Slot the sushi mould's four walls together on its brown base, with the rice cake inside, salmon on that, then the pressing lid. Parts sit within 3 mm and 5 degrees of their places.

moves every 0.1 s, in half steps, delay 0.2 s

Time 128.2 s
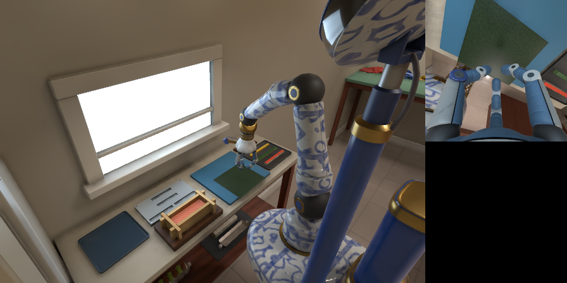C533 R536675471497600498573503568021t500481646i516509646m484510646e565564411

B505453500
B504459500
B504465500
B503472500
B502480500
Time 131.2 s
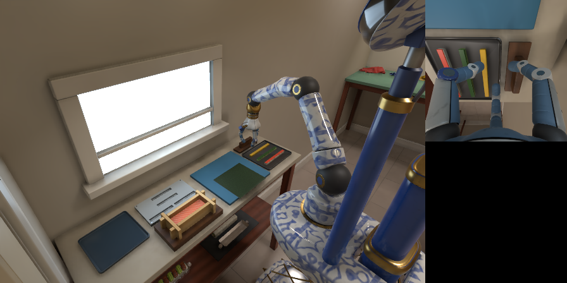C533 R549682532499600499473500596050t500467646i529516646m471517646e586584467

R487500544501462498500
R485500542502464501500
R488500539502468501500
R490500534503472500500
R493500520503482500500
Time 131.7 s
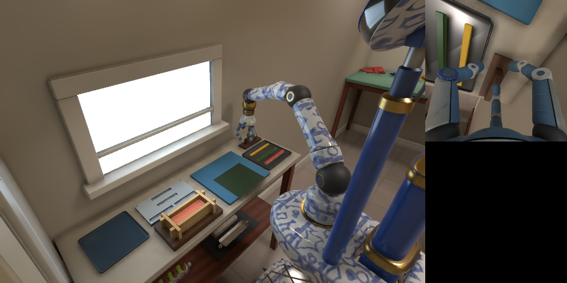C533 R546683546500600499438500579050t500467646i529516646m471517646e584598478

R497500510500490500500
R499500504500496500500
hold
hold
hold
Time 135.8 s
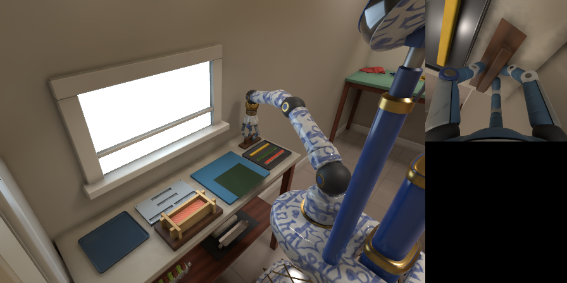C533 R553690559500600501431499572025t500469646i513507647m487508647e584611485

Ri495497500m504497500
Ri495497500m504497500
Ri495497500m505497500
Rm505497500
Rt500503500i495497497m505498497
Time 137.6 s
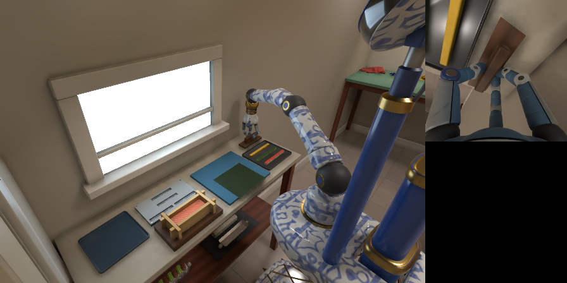C533 R552687558500600501431499572011t500471646i505503647m494503646e584609484

R463434432
R461434425
R458442423
R456454421
R456470421
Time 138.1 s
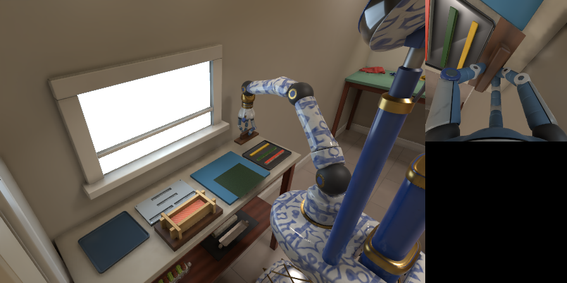C533 R543670541500600502431499572011t500471646i505503647m494503646e585592473

R456484421
R457494424
R458498423
R458498423
R456498421
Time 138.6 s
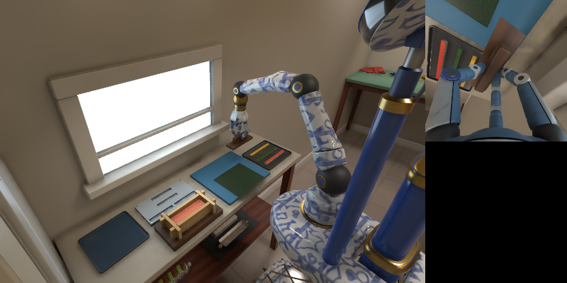C533 R531665519500600502431499572011t500471646i505503647m494503646e582580461

R456498421
R458498423
R458498423498500499500
R458498423
R458498423
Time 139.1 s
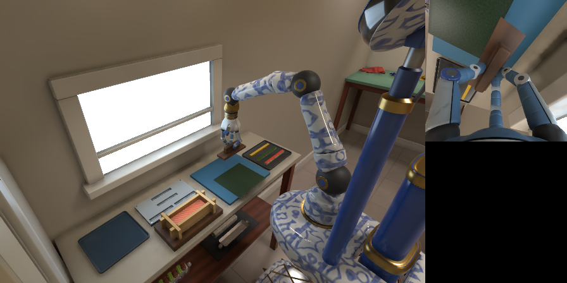C533 R518665498500600501431499572011t500471646i505503647m494503646e579574450

R457498424e489494483
R457498424
R459498424
R458498420
R458498423
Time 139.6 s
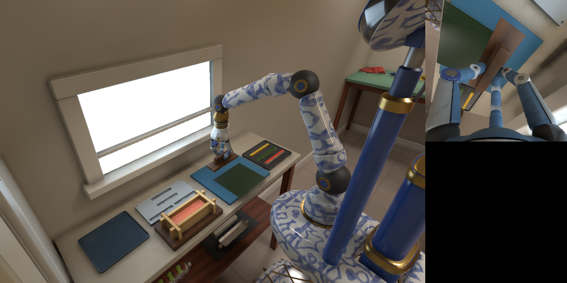C533 R506665476500600501431499572011t500471646i505503647m494503646e575571444

R457500424
R457500424
R458498423
R458498423
R457498424
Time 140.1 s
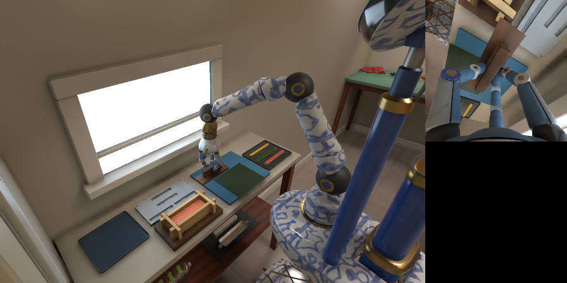C533 R494665455500600501431499572011t500471646i505503647m494503646e568572437

R457498424
R458498423
R458498423
R458502423
R460506427
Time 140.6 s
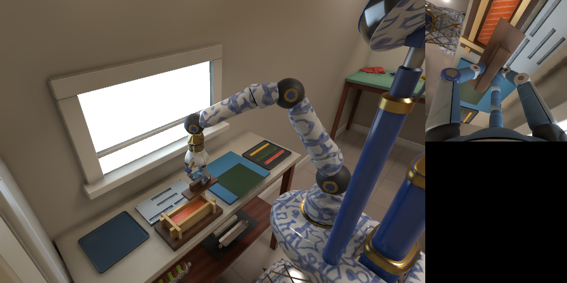C533 R481665431500600501431499572011t500471646i505503647m494503646e557575430

R466514440
R473520454
R485514472
R493506486
hold
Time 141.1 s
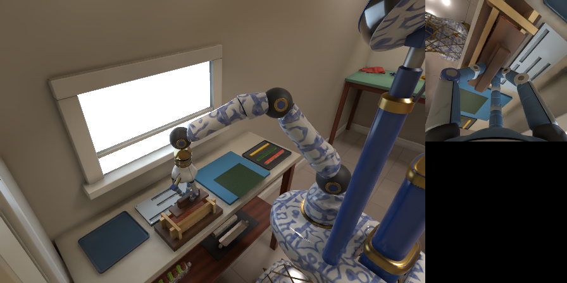C533 R472668416500600501431499572011t500471646i505503647m494503646e549580425

R500498500
hold
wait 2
R501502498
R501506498
R503508497
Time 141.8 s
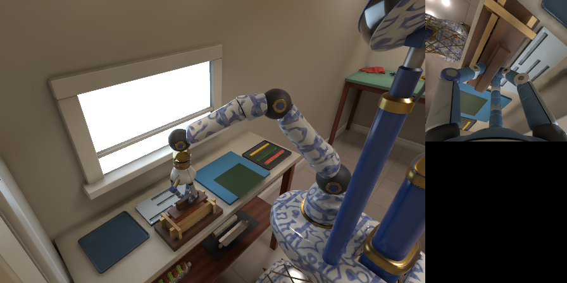C533 R472668415500600501431499572011t500471646i505503647m494503646e548580425

R501506496
R500504497502500501500
R501504498
R503506500
R502508501
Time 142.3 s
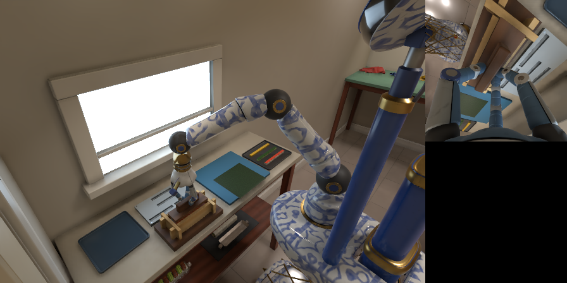C533 R472670415500600501431499572011t500471646i505503647m494503646e548581425

R499510502
R500510500
R500508500
R500508500
R500510500
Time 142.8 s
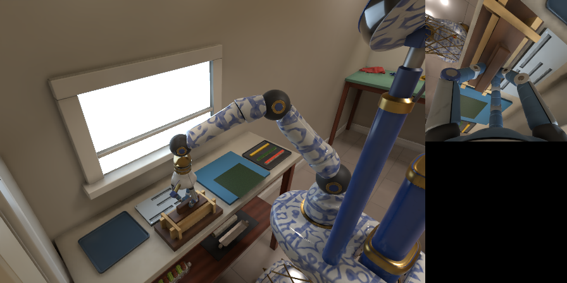C533 R472673415499600502431498572011t500471646i505503647m494503646e547581425

R502508501
R502506501
R500506500
hold
R500498500
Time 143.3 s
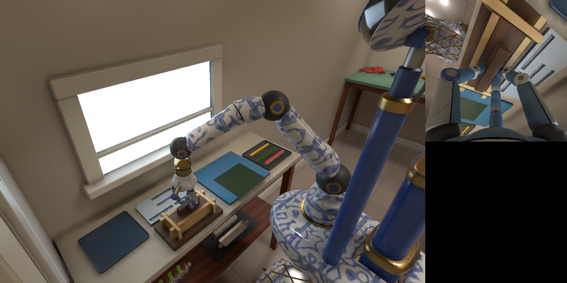C533 R472676415499600502431498572011t500471646i505503647m494503646e547582425

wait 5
Rt500509497i487493491m513493492
Rt500504499i494497497m506497497
Rt500499500i501500500m499500500
Ri501501500m499501500
Rt500499500i501501500m499501500
Rt500498500i502501500m498501500
Rt500496500i503501500m497501500
Rt500491500i511506500m489506500
Rt500494500i515509500m485509500
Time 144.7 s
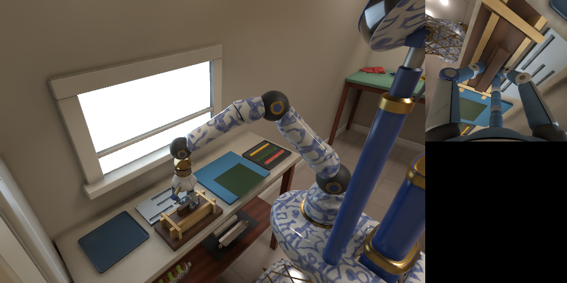C533 R472676415499600502431498572016t500469646i507504647m492504647e547582425

Rt500498500i514509500
Rt500502500
Rt500504500m496503500
Rt500504500
Rt500504500
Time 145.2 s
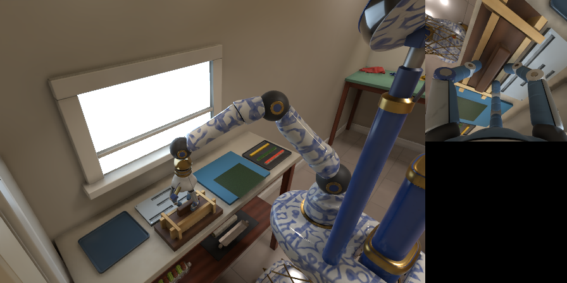C533 R472676415499600502431498572043t500463646i522513647m478513647e547582425

Rt500504500
R501498498t500505500
R501488498t500504500
R500472500t500500501i503501499m498501500
R502464501t500493500i508504499m493504500
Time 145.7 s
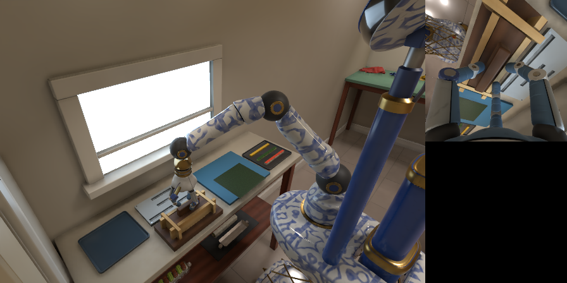C533 R472676415499600502431498572042t500469646i524514647m476514647e547582425

R503466500499500502500t500488500i512507500m488507500
R510470501492500506500t500484500i515509500m485509500
R520474501487500512500t500487500i512507500m488507500
R530472502482500519500
R536468501478500523500t500497500
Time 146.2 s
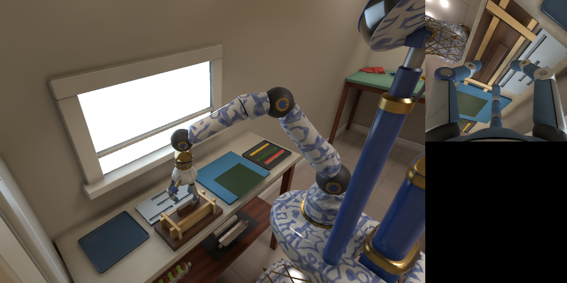C533 R473667414496600498431499572069t500457647i536521647m464521647e554576426

R537464502474500525500
R539464504472500527500
R540464502472498527500
R540464502472498524500
R538466501472500524500
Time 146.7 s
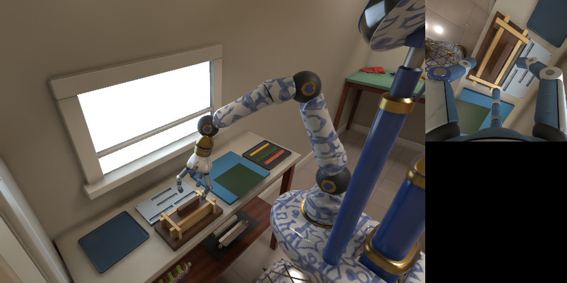C533 R482658414475594478431498573080t500452647i541524646m459524647e572567429

R537466502474500525500
R536470501475500523500
R530474502478498520500
R518480500483498514500
R508488499491500508500
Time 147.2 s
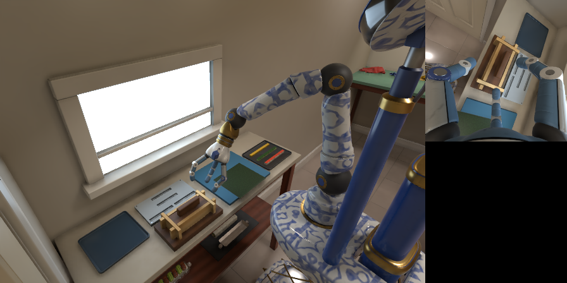C533 R492649414454578457431499573080t500452647i542524646m459524647e590561424

R504496501
hold
hold
hold
hold
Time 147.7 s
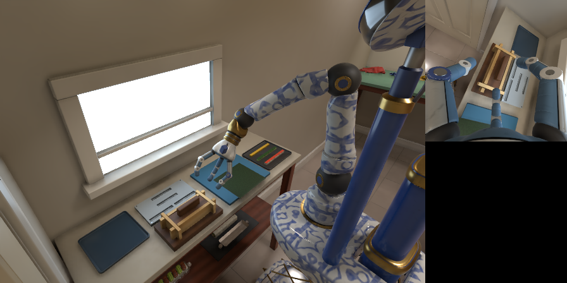C533 R495646414449571452431500572080t500452647i542524646m459524647e593560420

hold
hold
hold
hold
hold
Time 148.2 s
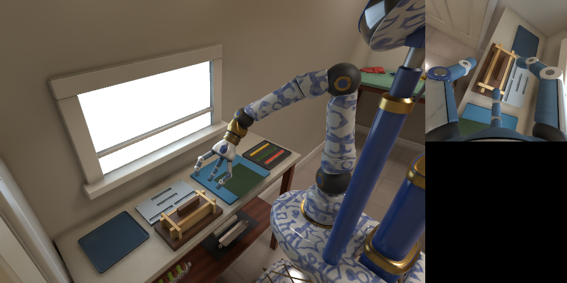C533 R494646414449571451431500572080t500452647i542524646m459524647e593560420

hold
hold
hold
hold
hold
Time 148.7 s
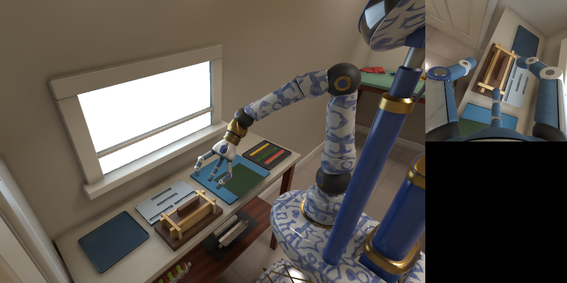C533 R494646414449571451431500572080t500452647i542524646m459524647e593560420

done
